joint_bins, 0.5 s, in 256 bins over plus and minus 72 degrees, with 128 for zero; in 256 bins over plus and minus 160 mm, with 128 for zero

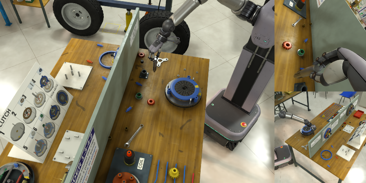R joints 135 32 -5 73 -10 -20 -15, 610 -389 207, 2 1 -100, 99 -16 1, 12, tips 13 25 104, 22 51 106, 5 48 105, -8 36 47. Torso joints 798. Base. Camera 1463 281 1244, -46 -43 -78, -69 73 0

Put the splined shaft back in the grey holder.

119 152 154 110 84 114 145 0 128 128 128 128 128 128 128 128 128 128 128 128 129 128 128 128
